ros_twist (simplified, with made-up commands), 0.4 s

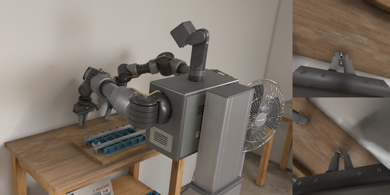R 694 -79 26, 18 23 -96, 80 -60 1, 15. L 697 87 24, 15 1 -99, -9 100 0, 15. Base. Camera -739 1078 808, 66 -67 -33, -69 -72 8

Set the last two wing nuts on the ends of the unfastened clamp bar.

right_twist: {linear: {x: -0.200, y: -0.026, z: 0.117}, angular: {x: -0.09, y: 0.04, z: 1.14}}
right_gripper: {position: 0.000}
left_twist: {linear: {x: -0.167, y: 0.103, z: 0.118}, angular: {x: 0.02, y: 0.07, z: -1.15}}
left_gripper: {position: 0.000}
cmd_vel: {linear: {x: 0.000, y: 0.000}, angular: {z: 0.000}}
